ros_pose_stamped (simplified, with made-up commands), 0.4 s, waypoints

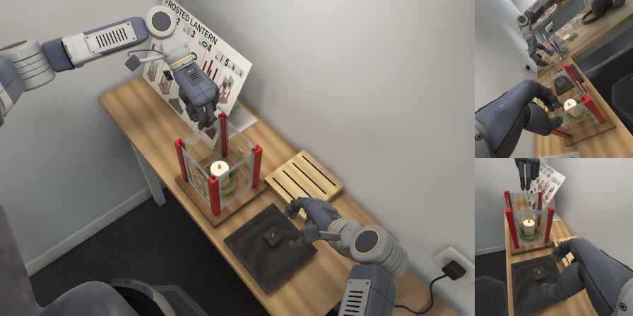R 441 -203 178, -28 32 -90, 75 67 0, 52, tips 15 13 125, 24 80 125, 7 80 126, -10 41 66, -22 40 59. L 491 132 230, -5 -11 -99, 10 99 -11, 15, tips 15 -32 124, 23 -62 125, 6 -62 125, -10 -41 62, -21 -39 57. Base. Camera 138 -306 900, 42 36 -83, 67 -74 1
right_pose: {position: {x: 0.4408, y: -0.2029, z: 0.1779}, orientation: {x: -0.399, y: -0.890, z: -0.089, w: 0.200}}
right_gripper: {position: 0.0518}
right_thumb: {thumb_x: 0.0150, thumb_y: 0.0134, thumb_z: 0.1246}
right_index: {index_x: 0.0239, index_y: 0.0802, index_z: 0.1254}
right_middle: {middle_x: 0.0067, middle_y: 0.0802, middle_z: 0.1256}
right_ring: {ring_x: -0.0100, ring_y: 0.0406, ring_z: 0.0665}
right_little: {little_x: -0.0218, little_y: 0.0395, little_z: 0.0592}
left_pose: {position: {x: 0.4910, y: 0.1315, z: 0.2298}, orientation: {x: -0.050, y: -0.997, z: 0.055, w: 0.024}}
left_gripper: {position: 0.0149}
left_thumb: {thumb_x: 0.0150, thumb_y: -0.0318, thumb_z: 0.1242}
left_index: {index_x: 0.0235, index_y: -0.0615, index_z: 0.1254}
left_middle: {middle_x: 0.0061, middle_y: -0.0619, middle_z: 0.1250}
left_ring: {ring_x: -0.0100, ring_y: -0.0405, ring_z: 0.0615}
left_little: {little_x: -0.0213, little_y: -0.0393, little_z: 0.0569}
base: {forward: 0.0000, left: 0.0000, turn_left: 0.000}

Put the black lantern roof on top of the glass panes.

right_pose: {position: {x: 0.4344, y: -0.1733, z: 0.1396}, orientation: {x: -0.163, y: -0.963, z: -0.038, w: 0.213}}
right_index: {index_x: 0.0238, index_y: 0.0805, index_z: 0.1254}
right_middle: {middle_x: 0.0067, middle_y: 0.0803, middle_z: 0.1255}
right_little: {little_x: -0.0217, little_y: 0.0395, little_z: 0.0593}
left_pose: {position: {x: 0.4929, y: 0.1885, z: 0.2396}, orientation: {x: 0.190, y: -0.978, z: 0.073, w: 0.049}}
left_gripper: {position: 0.0152}
left_thumb: {thumb_x: 0.0153, thumb_y: -0.0315, thumb_z: 0.1248}
left_index: {index_x: 0.0239, index_y: -0.0617, index_z: 0.1254}
left_middle: {middle_x: 0.0061, middle_y: -0.0617, middle_z: 0.1249}
left_ring: {ring_x: -0.0099, ring_y: -0.0405, ring_z: 0.0653}
left_little: {little_x: -0.0214, little_y: -0.0394, little_z: 0.0588}
base: {forward: 0.0000, left: -0.0001, turn_left: 0.000}
